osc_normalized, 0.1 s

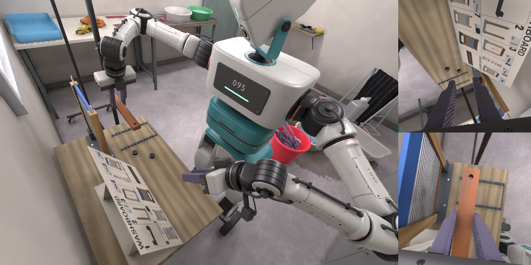R 384 -384 318, -2 -25 -97, -100 8 0, 29. L 384 65 328, 11 -69 -72, 96 -12 26, 32. Base. Camera 632 261 832, -55 -44 -71, -71 69 13

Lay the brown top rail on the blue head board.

[0.062, -0.104, 0.091, 0.000, 0.000, 0.000, 1.00, 0.000, 0.000, 0.000, 0.000, 0.000, 0.000, 0.50, 0.000, 0.000, 0.000]
